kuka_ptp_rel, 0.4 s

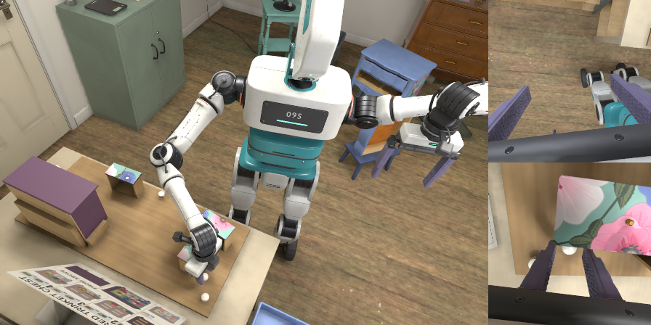R joints 63 29 -69 74 -115 90 -28, 542 -192 50, 0 0 -100, -93 37 0, 42. L joints 157 55 -119 103 -49 110 -135, 340 300 467, 0 0 -100, 0 -100 0, 128. Torso joints 396. Base. Camera 944 -82 1106, -65 -4 -75, -16 98 8

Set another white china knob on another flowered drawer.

R: PTP_REL {A1 -1.27, A2 -0.51, A3 -0.70, A4 -1.66, A5 -0.78, A6 -2.12, A7 -0.75}
